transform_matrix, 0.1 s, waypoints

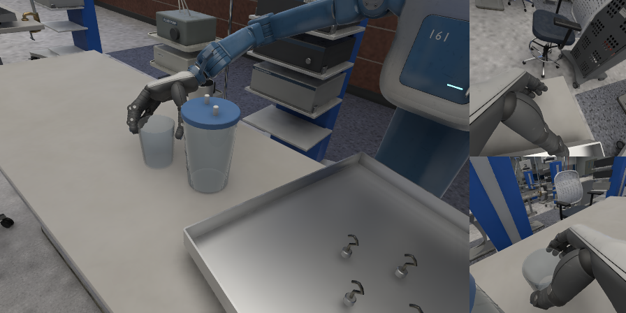R 730 -478 107, 53 46 -72, 69 -72 5, 107, tips 21 3 176, 29 130 178, 6 132 178, -17 133 173, -39 134 152. L 792 532 101, 69 -33 -65, -2 -90 43, 136, tips 21 15 175, 30 -148 177, 6 -149 178, -18 -150 173, -40 -147 146. Camera 1074 184 547, -58 -57 -58, -74 66 9
right matrix: 0.491 0.695 0.526 0.730 0.523 -0.717 0.460 -0.478 0.697 0.049 -0.715 0.107; gripper: 0.107; thumb: 0.021 0.003 0.176; index: 0.029 0.130 0.178; middle: 0.006 0.132 0.178; ring: -0.017 0.133 0.173; little: -0.039 0.134 0.152
left matrix: 0.726 -0.023 0.688 0.792 0.281 -0.903 -0.326 0.532 0.628 0.430 -0.649 0.101; gripper: 0.136; thumb: 0.021 0.015 0.175; index: 0.030 -0.148 0.177; middle: 0.006 -0.149 0.178; ring: -0.018 -0.150 0.173; little: -0.040 -0.147 0.146

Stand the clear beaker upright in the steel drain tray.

right matrix: 0.498 0.693 0.521 0.729 0.521 -0.719 0.459 -0.478 0.693 0.042 -0.720 0.106; gripper: 0.091; thumb: 0.021 0.011 0.176; index: 0.029 0.122 0.178; middle: 0.006 0.124 0.178; ring: -0.017 0.125 0.173; little: -0.039 0.130 0.154
left matrix: 0.725 -0.023 0.688 0.792 0.281 -0.903 -0.326 0.532 0.629 0.430 -0.648 0.101
